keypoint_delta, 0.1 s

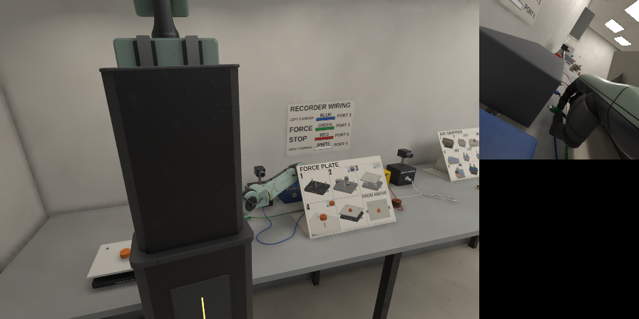R 428 618 1121, 31 94 15, 92 -34 19, 2, tips 24 40 129, 26 66 130, 8 54 76, -14 52 68. Base. Camera 1480, -1 34 94, 100 3 0

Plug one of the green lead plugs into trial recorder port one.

R503502504503500500495503498t501507497i501493496m500499501r500499500 B500500500
